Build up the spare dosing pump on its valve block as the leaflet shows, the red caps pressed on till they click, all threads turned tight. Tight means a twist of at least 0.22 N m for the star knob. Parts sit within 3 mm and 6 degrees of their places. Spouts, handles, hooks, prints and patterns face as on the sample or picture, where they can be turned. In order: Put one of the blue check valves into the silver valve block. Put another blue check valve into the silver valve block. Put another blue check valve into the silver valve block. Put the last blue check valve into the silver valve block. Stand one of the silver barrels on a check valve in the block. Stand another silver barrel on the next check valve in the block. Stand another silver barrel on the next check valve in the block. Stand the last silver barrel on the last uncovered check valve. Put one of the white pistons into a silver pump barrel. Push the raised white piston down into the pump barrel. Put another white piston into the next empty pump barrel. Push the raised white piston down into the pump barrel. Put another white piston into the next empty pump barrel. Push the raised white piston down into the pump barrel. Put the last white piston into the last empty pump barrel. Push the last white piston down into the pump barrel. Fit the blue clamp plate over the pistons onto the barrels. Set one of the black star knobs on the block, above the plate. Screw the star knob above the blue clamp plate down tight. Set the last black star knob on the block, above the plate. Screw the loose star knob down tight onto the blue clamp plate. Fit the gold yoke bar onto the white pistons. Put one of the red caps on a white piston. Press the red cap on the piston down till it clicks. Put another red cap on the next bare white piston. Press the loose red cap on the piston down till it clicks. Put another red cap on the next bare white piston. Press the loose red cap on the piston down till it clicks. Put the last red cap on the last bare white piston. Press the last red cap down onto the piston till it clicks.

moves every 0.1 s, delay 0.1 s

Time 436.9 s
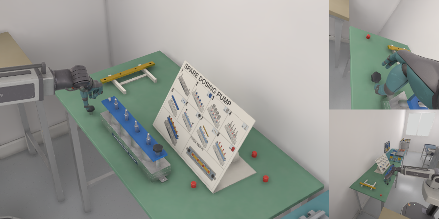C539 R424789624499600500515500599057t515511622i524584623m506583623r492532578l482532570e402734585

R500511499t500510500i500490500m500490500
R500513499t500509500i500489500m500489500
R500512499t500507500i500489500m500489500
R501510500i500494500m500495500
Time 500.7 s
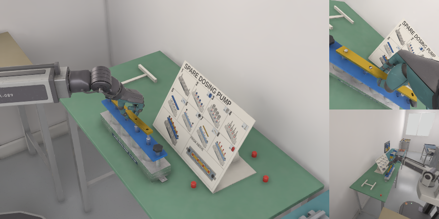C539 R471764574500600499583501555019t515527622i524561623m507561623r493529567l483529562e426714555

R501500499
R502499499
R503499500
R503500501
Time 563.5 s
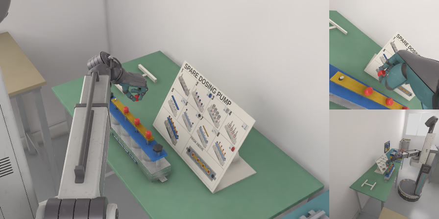C539 R471756590508600503588492547008t514536621i523561623m505557622r492528564l483531557e446709547

R464507520
R470501516
R477497512
R486499507
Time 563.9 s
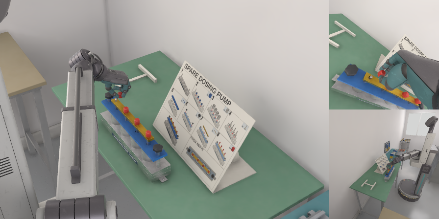C539 R458758598508600503589491545008t514536621i523561623m505557622r492528564l483531557e434710555

R492502503
R497502501
R501500500500499500500
hold
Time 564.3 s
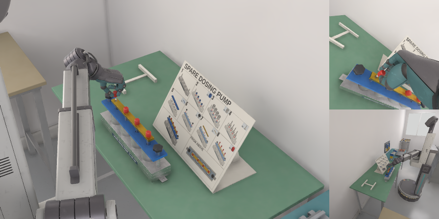C539 R455758599508600503588491546008t514536621i523561623m505557622r492528564l483531557e432711556

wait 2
R501500500
hold
R502500500
Ri497481494
hold
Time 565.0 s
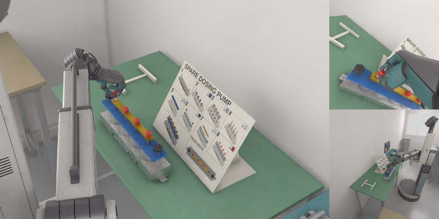C539 R455759599508600503588491546008t514536621i523561623m505557622r492528564l483531557e432711556

hold
Rt504520492i498484495m501494498
R501500500t504515494i498488496m501497499l501500500
R500501500501500498500
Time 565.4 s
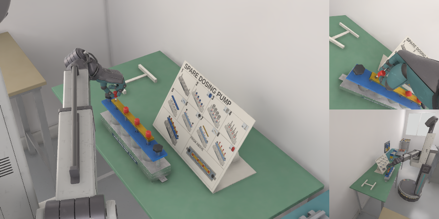C539 R455759599508600503588491546009t513535621i524560622m506557622r492528564l483531557e432711556

R499503499501500496500t503514495
R499503499501500496500t503515494i498486496
R499503499501500497500
R500504499
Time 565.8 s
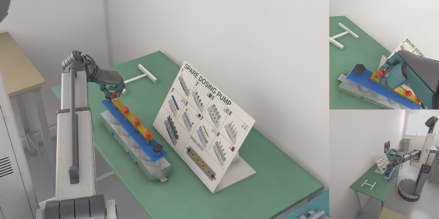C539 R455760599513599504588486546009t514535621i524561623m506558622r492528564l483531556e429714555

R501505500
R502505500
R502504500
R502505499t503514495i497488496m500497499
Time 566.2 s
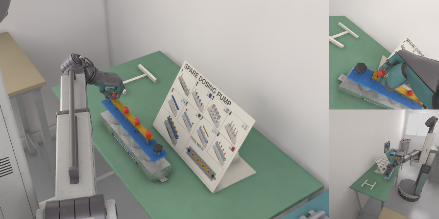C539 R454762599514599504588485546009t514535621i525560622m506558622r492528564l483531556e429716555

R502506499t504516494i496487496m500496498
R502507500t504518493i496486495m500495498
R502507500t505523490i496483494m499493497
Rt505524489
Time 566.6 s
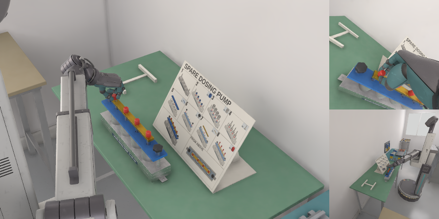C539 R454763599514599505587485546008t513535621i523560622m506556621r492528564l483531556e429717556

Rt506525489i497482494
Rm500494498
hold
hold
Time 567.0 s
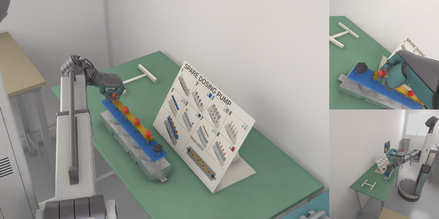C539 R454763599515599505587485546008t513535621i522560622m505556621r492528564l483531556e429717556

R503506500
hold
R501506500
R500506500
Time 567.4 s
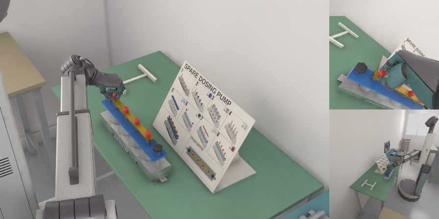C539 R455763599515599505587485546008t513535621i522560622m505555621r492528564l483531556e429717556

R500506499
R500506498
Rm500495499
R502506497
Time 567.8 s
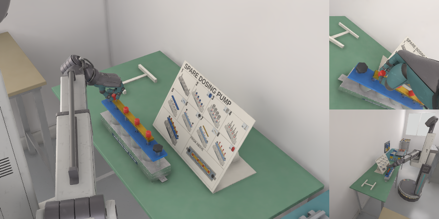C539 R454763599515599505587485546008t513535621i522560622m505556621r492528564l483531556e429717556

hold
R503506498
R504506499t505524489i499483494m501496498
Rt505523490m501497499
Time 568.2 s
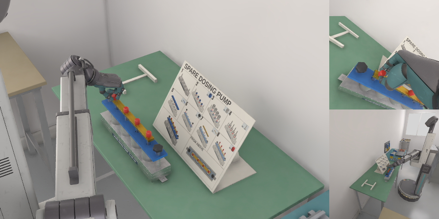C539 R454763599515599505587485546008t514535621i522560622m505555622r492528564l483531556e429717555

R503506500
R502506501t504524490i496482494
R501506500t505525488m500496498
R500505499
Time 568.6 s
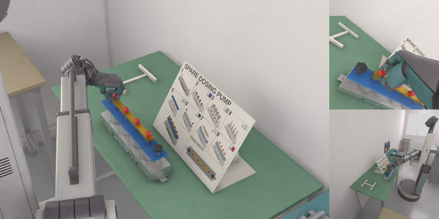C539 R455763599515599505587485546008t514535621i524560622m506556622r492528564l483531556e429717556

Rt505523490i497483494m500497499
Rt505521491i497484495m500498500
hold
Rt505520492
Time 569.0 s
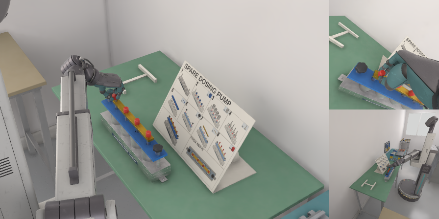C539 R454763599515599505588485546008t514535621i523560622m506556622r492528564l483531556e429717556

R502504499i498485495m500498500
R502500499
R502496499
R501491499t504520492
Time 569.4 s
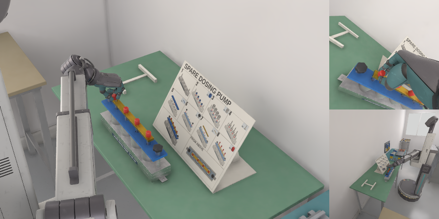C539 R454762599514599505588485546008t514535621i523560622m506556622r492528564l483531556e429716556

R501488499t504518493i498486496m500499499
R501490499t503511497i499491498m500501500
R502494499i499492498
hold
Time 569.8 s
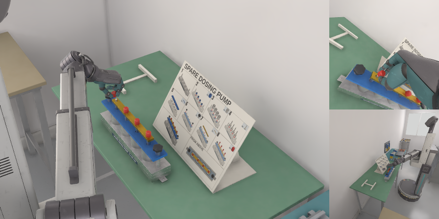C539 R454759599514599504588485546009t514534622i524560622m506557622r492528564l483531556e429713555

Rt504511496
Rt504510496i498493498
hold
R501500500500500501500
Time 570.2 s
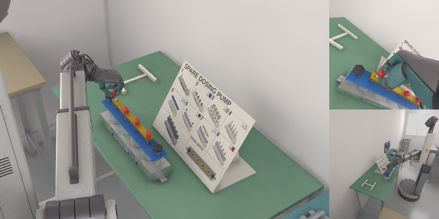C539 R454758599514599504588486546010t514534622i524560622m506557623r492528564l483531556e429712555

R502501500499500502500t503514495i498490497m500498499l500500501
R503501500498500504500t504517494i498489497m500497499
R503501500498500504500
R502501500498500504500t503517493i498487496m500496498
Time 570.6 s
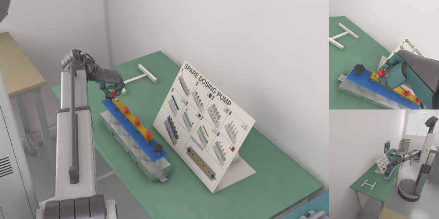C539 R455758599511599503588489546009t515535621i523561623m506557622r492528564l483531556e430712556

R502501500498500504500
R503501500498500504500m500497498
R503501500498500504500
R502501501498500504500
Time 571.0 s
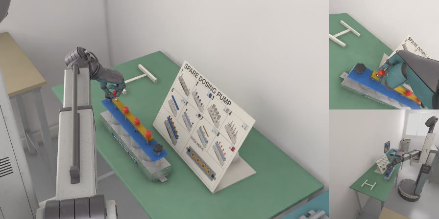C539 R455759599505600500589496546008t514536621i524561623m506557622r492528564l483531556e434710558

R502501501498500504500
R502502500498500504500
R502504499
R502505499
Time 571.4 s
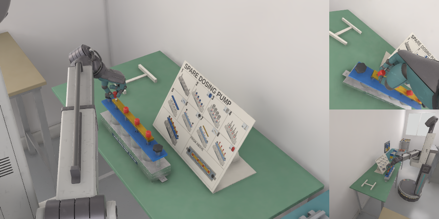C539 R455760599499600497589502546008t514536621i524561623m506557622r492528564l483531556e436710559

R502505500i497485496m500496499
R502505500
R501505500
R501505500
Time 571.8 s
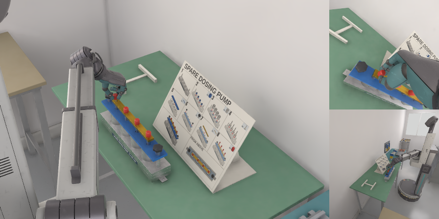C539 R455763599499600497589502546008t514535621i523560622m506556622r492528564l483531556e436712559

R501504500i498487496m500497499
R501503499
Rt504516494i498488496m500498499
Rt504515495
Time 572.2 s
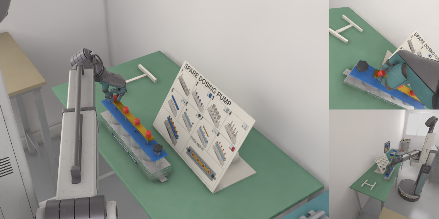C539 R455764599499600497589502546008t514535621i524560622m506556623r492528564l483531556e436713559

hold
Rt504514495i498489497m500499499
R502499500t502507498i499494499m500499500
Rt500500499i500501500m500500501r500499500
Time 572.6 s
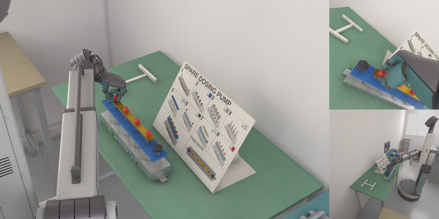C539 R455764599499600497589502546009t514535622i524560622m506557622r492528564l483531556e436713559

Rt500499500m500501500r500499500
R501499499r500501500
R501496499i500501500m500502499r500501500
R501492500t500499500m500502500
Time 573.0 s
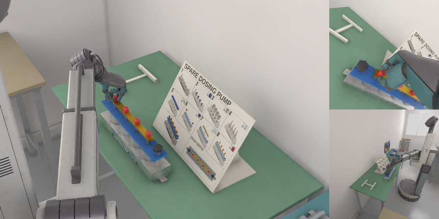C539 R455764599499600497589502546012t514533622i524562623m506558622r493528564l483531557e436713559

R501488500t500495499i499505500m500506500
R501485499t501492500i499510500m500513500r499500503l499501504
R498486497501500500500t501490500i499511499m500514500r499501510l500500508
R494491494t501489501i500510500m500512501l500500510
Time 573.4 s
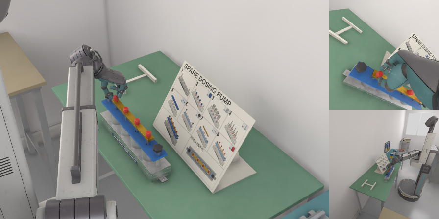C539 R455759599499600497589502546026t514527621i523569623m506567622r492529566l482531559e435708559

R490497491501500500500t501493501i500505500r500501506l500500506
R488500489502500500500r500501503
R490502490502500499500t500499500r500501502l500501502
R495503494r499501503l500501505
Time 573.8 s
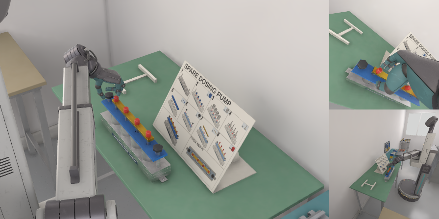C539 R450758595500600499589501546042t515519622i523576623m506576623r492530575l482531566e431708553

R498503497
Rl500501502
Rl500501501
hold
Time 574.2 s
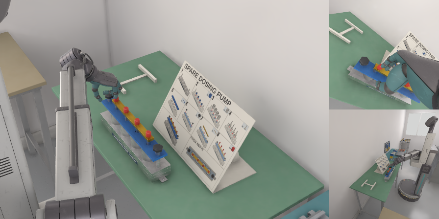C539 R449759594500600500589500546042t515519622i523576623m506576623r491531578l482533570e430709553

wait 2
R503501500
R505502500501500501500
R504505499
R502507499500500500500
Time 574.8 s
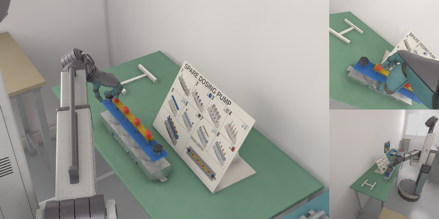C539 R450760594500600500589500546042t515519622i523576623m506576623r491531578l482533570e431710553

R501507500
R501510500
R501511500
R501512499
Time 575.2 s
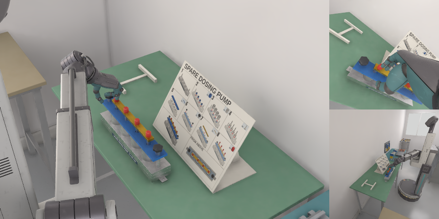C539 R450761594501600502589498546042t515519622i523576623m506576623r491531578l482533570e430711552

R501513500
hold
hold
R501505499t500499500i501501500m500502500
R501497499t500496500i501504500m500504500
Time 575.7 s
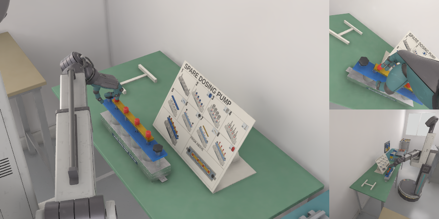C539 R450761594502600503589497546042t515519622i523576623m506576623r491531578l482533570e430712552

R501491500i500505500
R501484499
R501474498i500501500
R501467497
